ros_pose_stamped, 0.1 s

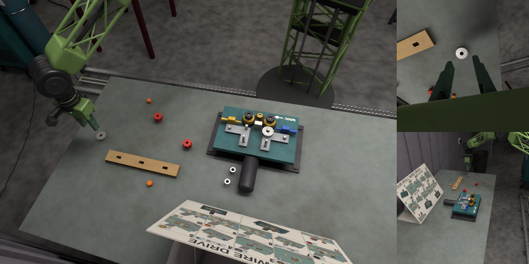R 1126 -238 929, 0 1 -100, 36 -93 -1, 40. Base. Camera 1197 427 1648, -34 -42 -84, -68 73 -10
pose: {position: {x: 1.1258, y: -0.2381, z: 0.9289}, orientation: {x: -0.983, y: -0.183, z: 0.001, w: 0.003}}
gripper: {position: 0.0399}
base: {forward: 0.0000, left: 0.0000, turn_left: 0.000}

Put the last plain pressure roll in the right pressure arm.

pose: {position: {x: 1.1255, y: -0.2366, z: 0.9302}, orientation: {x: -0.983, y: -0.184, z: 0.001, w: 0.001}}
base: {forward: -0.0013, left: 0.0023, turn_left: 0.003}
